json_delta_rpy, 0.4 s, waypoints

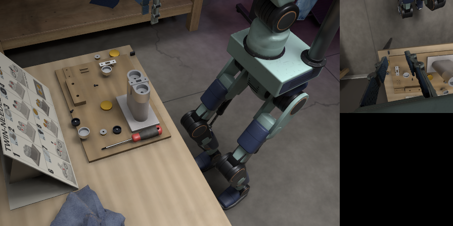R 333 -280 1023, -1 0 -100, -1 100 0, 48. Camera 959 657 1851, -41 -49 -77, -83 55 9

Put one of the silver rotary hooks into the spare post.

{"arm": {"position": {"x": 128.8, "y": 8.0, "z": -94.7}, "rotation": {"roll": 0.0, "pitch": -0.7, "yaw": 0.5}}}
